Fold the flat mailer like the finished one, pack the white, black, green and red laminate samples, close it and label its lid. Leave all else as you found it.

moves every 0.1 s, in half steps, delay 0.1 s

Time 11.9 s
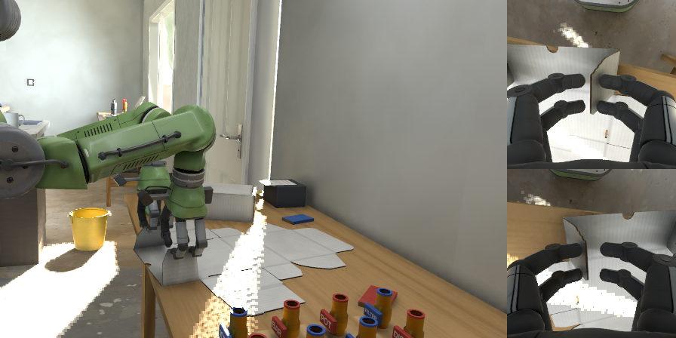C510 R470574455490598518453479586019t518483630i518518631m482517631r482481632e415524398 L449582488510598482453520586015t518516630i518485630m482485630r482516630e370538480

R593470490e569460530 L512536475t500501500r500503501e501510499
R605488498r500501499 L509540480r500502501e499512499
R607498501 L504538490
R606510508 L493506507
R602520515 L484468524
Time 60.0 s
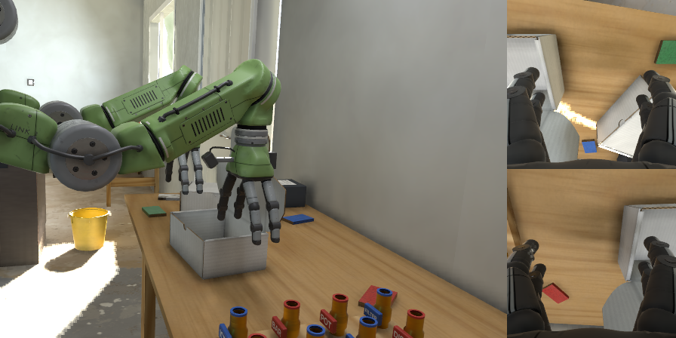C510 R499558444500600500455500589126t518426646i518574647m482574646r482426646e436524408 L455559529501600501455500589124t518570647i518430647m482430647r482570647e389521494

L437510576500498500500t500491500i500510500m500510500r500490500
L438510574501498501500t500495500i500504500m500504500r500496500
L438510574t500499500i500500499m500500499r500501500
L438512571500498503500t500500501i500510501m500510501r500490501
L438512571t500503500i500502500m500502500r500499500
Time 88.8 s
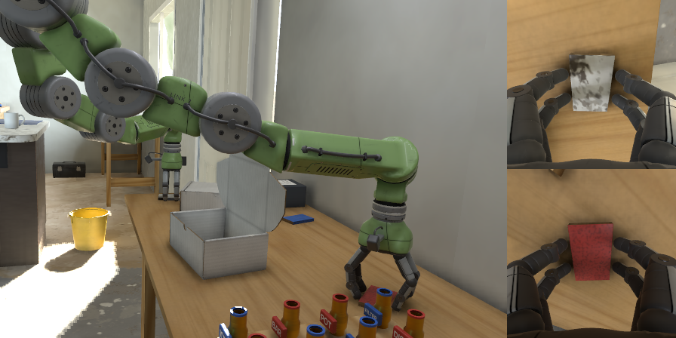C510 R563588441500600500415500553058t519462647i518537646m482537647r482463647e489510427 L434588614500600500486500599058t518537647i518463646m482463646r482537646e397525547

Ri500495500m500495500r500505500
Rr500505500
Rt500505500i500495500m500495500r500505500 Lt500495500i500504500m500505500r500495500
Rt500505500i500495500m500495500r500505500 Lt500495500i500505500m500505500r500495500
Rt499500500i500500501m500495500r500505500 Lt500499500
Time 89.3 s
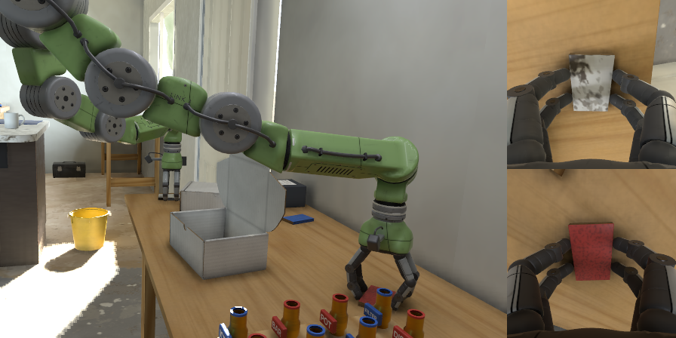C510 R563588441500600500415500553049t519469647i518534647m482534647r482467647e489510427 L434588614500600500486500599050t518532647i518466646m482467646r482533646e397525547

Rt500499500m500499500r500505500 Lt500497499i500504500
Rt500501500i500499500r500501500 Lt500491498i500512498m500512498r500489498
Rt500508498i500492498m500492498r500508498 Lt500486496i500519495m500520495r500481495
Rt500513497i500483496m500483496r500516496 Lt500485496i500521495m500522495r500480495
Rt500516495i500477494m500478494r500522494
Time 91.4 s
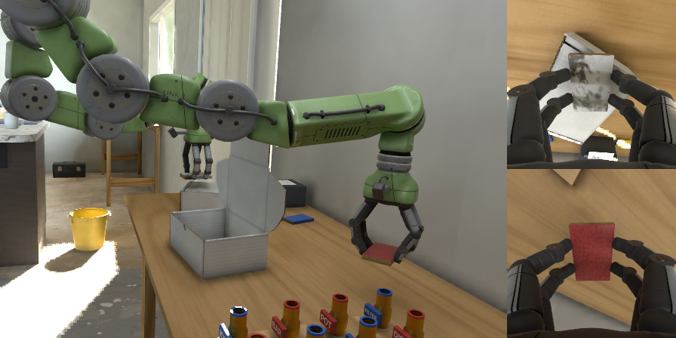C510 R563566441499600500415500553046t518470646i518533646m482533646r482470646e487506427 L461560572500600501453500588047t518530646i518468646m482468646r482531646e403520526

hold
hold
hold
hold
R496496499
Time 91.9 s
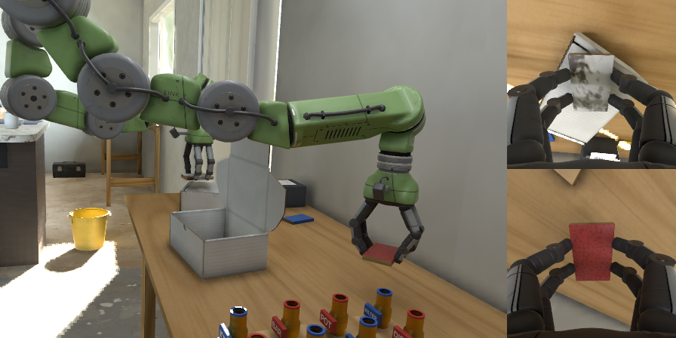C510 R563566441500600500415500553046t518470646i518533646m482533646r482470646e487506427 L461561572500600500453500588047t518530646i518468646m482468646r482531646e403520526

hold
hold
Re500492500
hold
B499499500
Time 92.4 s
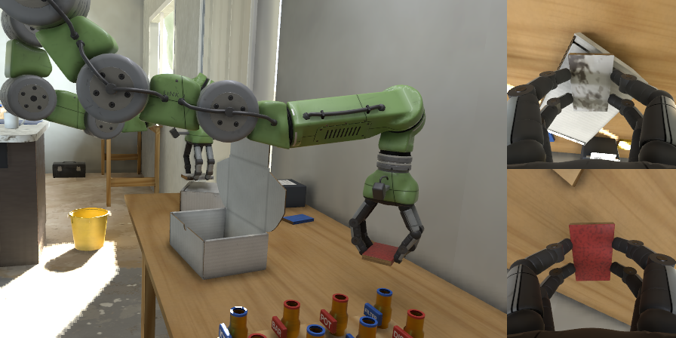C510 R563565441500600500415500553046t518470646i518533646m482533646r482470646e487505427 L461561572500600500453500588047t518530646i518468646m482468646r482531646e403520526

B492495500
R496498499 B479488499
B465481499
B456475499
B452473499
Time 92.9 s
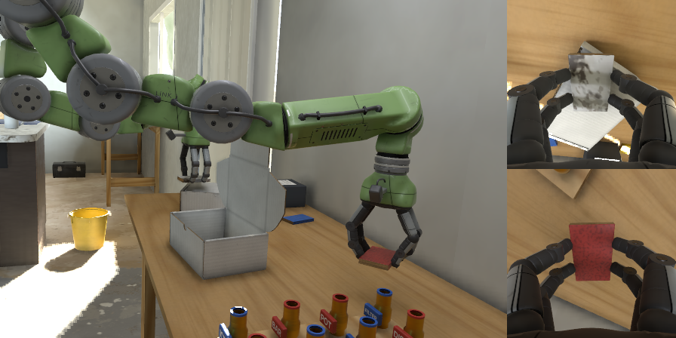C510 R558566432499600499415500553046t518470646i518533646m482533646r482470646e478506415 L456562564499600499453500588047t518530646i518468646m482468646r482531646e395520513

R494496491501500499500 B455475498
B464480499
R504504510 B479488499
hold
hold
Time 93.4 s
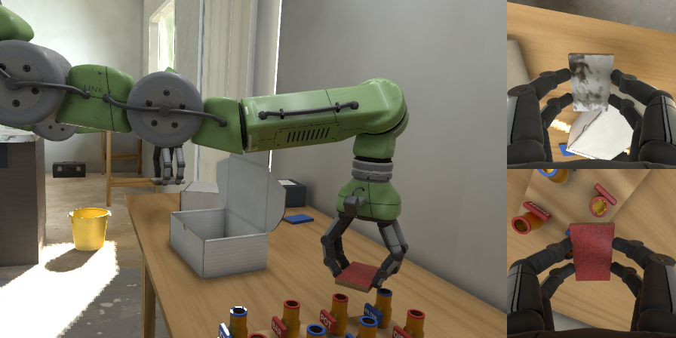C510 R545565411500600501415500553046t518470646i518533646m482533646r482470646e470505400 L443559543500600501453500588047t518530646i518468646m482468646r482531646e386520499

hold
hold
hold
hold
hold
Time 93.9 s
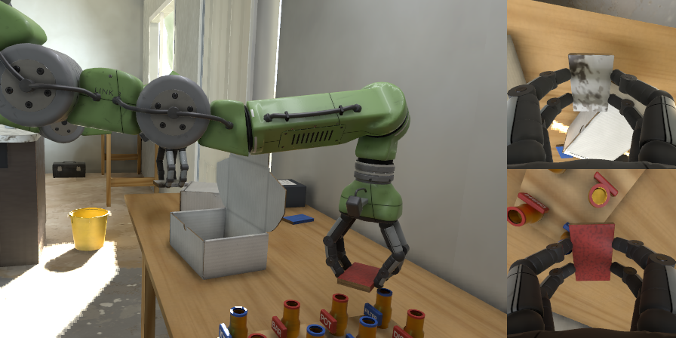C510 R546566413500600500415500553046t518470646i518533646m482533646r482470646e469506400 L445561545500600500453500588047t518530646i518468646m482468646r482531646e386520499

hold
hold
hold
R460494525500512500500 L520500463
R420490544500524500500 L543500424
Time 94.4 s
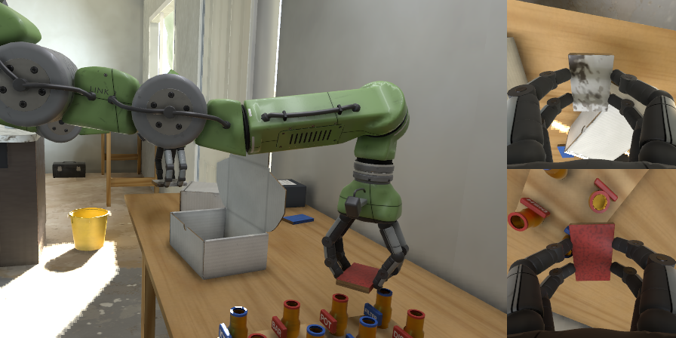C510 R546566413500600500416500554046t518470646i518533646m482533646r482470646e467507400 L445561545500600500453500588047t518530646i518468646m482468646r482531646e387520498

R400490556500528500500 L553500403
R402488557500530500500 L555500404
R403490561500530500500 L558502407
R405492563501530501500 L559502409
R406492561500530503500 L559502409
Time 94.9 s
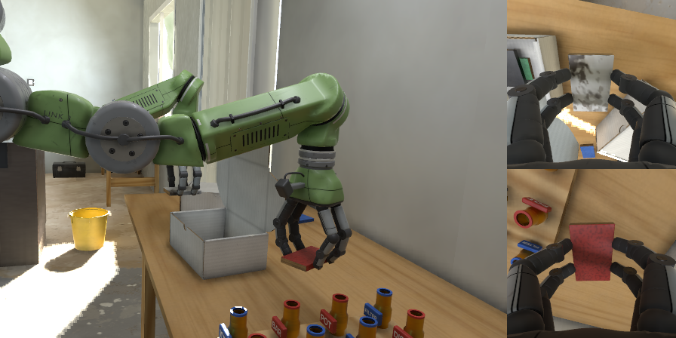C510 R521563428501600500432501573046t518470646i518533646m482533646r482470646e447518404 L460561521499600500453499588047t518530646i518468646m482468646r482531646e394522490

R405490560500530503500 L558502407
R405490560500530503500 L556500409
R410490554501526501500 L555500407
R442494535501518501500e469500505 L555500407
R474498514 L552502413
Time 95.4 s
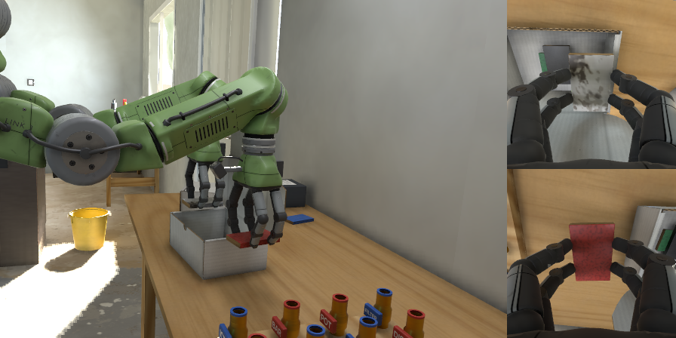C510 R499561443501600500452501588046t518470646i518533646m482533646r482470646e433522406 L475562497499600500453499588047t518530646i518468646m482468646r482531646e404521483

L535500444
hold
hold
R496496501
hold
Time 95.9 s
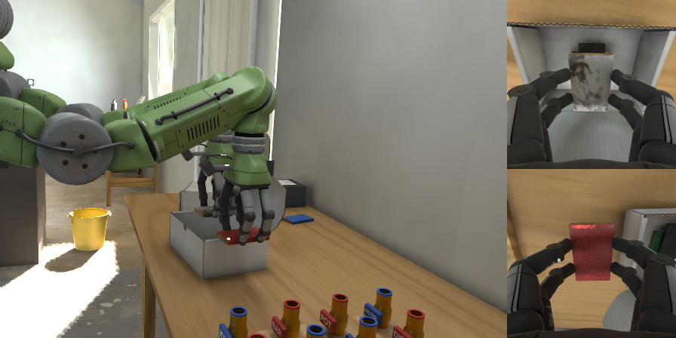C510 R498561443500600500453500589046t518470646i518533646m482533646r482470646e433521406 L482563487499600500453500588047t518530646i518468646m482468646r482531646e408521480

L497498500499500499500
L499522499
L500560497
L500582497
L499574499
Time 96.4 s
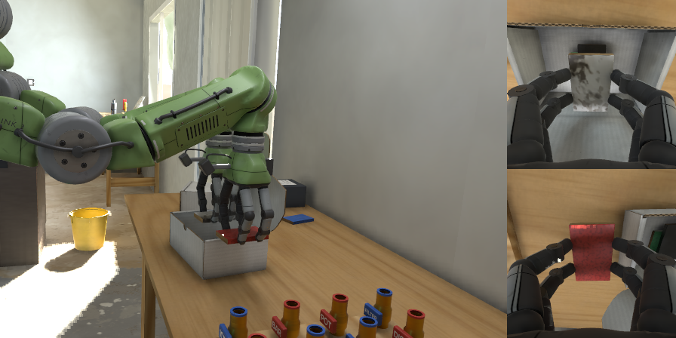C510 R498561443500600500454500589046t518470646i518533646m482533646r482470646e433521406 L482571487500600499453500588047t518530646i518468646m482468646r482531646e407526480

L497556500
L497540500
L497524500t500493499i500511498m500511498r500490498
L497510500t500499500i500501500m500501500r500499500
Lt500501500i500499500m500499500r500501500
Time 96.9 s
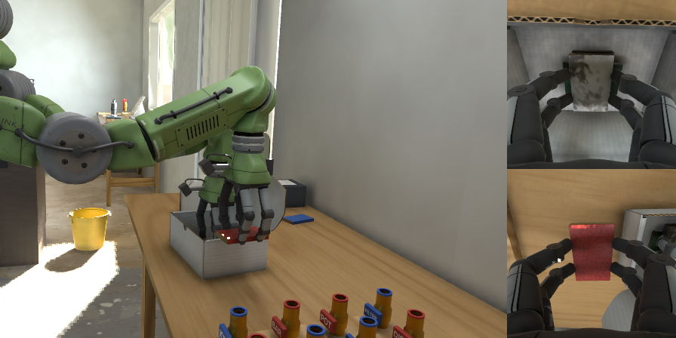C510 R498561443500600500453500589046t518470646i518533646m482533646r482470646e433521406 L482583487500600499453500588047t518531646i518467646m482468646r482531646e405529480

Lt500501500i500498500m500498500r500501500
Lt500502500i500498500m500498500r500502500
Lt500503500i500498500m500498500r500502500
Lt500503500i500497500m500497500r500503500
Lt500503500i500498500m500498500r500503500
Li500499500
hold
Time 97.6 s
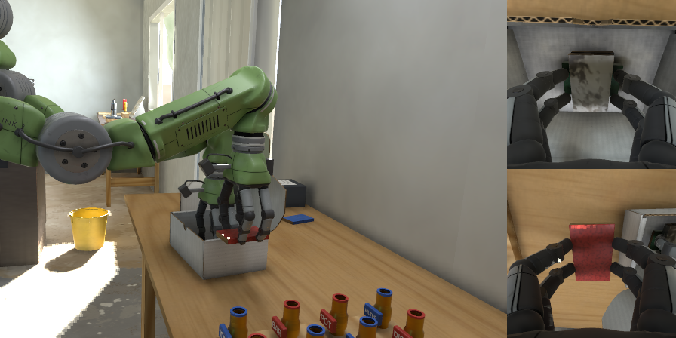C510 R498561443500600500453500589046t518470646i518533646m482533646r482470646e433521406 L482583487500600499453500588057t518536647i518463646m482463646r482536646e405529480

L497496500t500505500i500496500m500496500r500505500
L497492500
L497468500
L497432500
R490498521 L493410507
R477500559 L483412520
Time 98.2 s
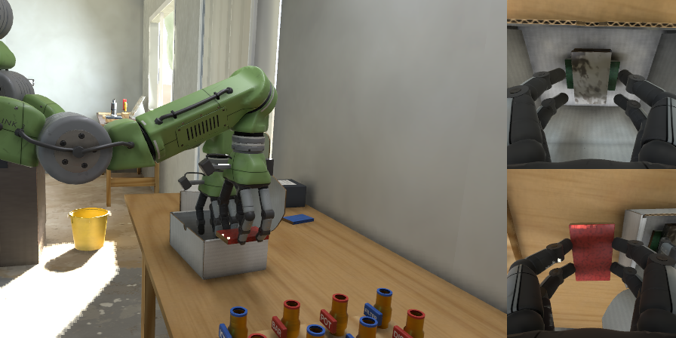C510 R498561443500600500453500589046t518470646i518533646m482533646r482470646e433521406 L482576487500600499453501588065t518541647i518460646m482460646r482540646e406527480

R465502587 L468434542
R462502599 L451464567
R461502600 L441488580
R461502600 L440496584
R462502596 L440496584501500501500
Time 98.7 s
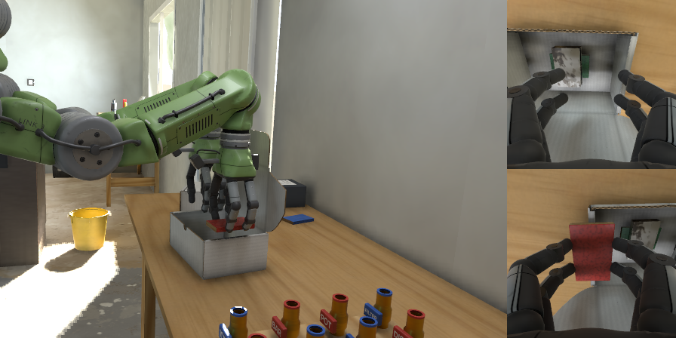C510 R489562467500600499454500589046t518470646i518533646m482533646r482470646e434521418 L472562501501600499453501588065t518541647i518459646m482460646r482540646e398524486

R464504594 L438496583
R468520579 L438496580
R478550552 L440496581
R488566525 L457488562500514500500
R496564507 L484476527500538497500
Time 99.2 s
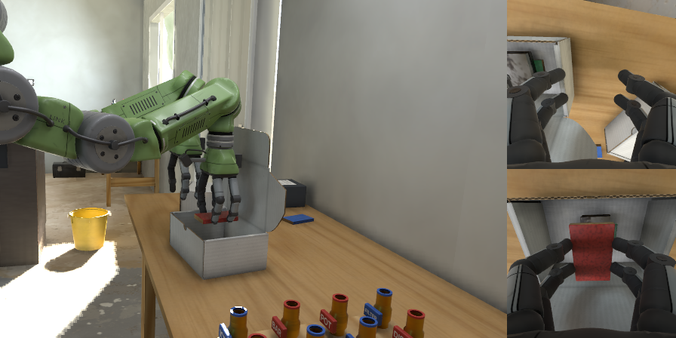C510 R482570487500600499454501589046t518470646i518533646m482533646r482470646e434524428 L456561523501600499454501589065t518541647i518459646m482460646r482540646e389523492

R500550497 L506464500500554494500
R500538494 L514460492499560493500
R499524496t500507498i500489498m500489498r500510498 L514460492499562493500t500494500i500506500m500506500r500494500
Rt500501500i500499500m500499500r500501500 L513462493499562493500t500489500i500511500m500511500r500489500
R499498499t500499500i500501500m500501500r500499500 L513462493499562493500t500488500i500512500m500512500r500488500
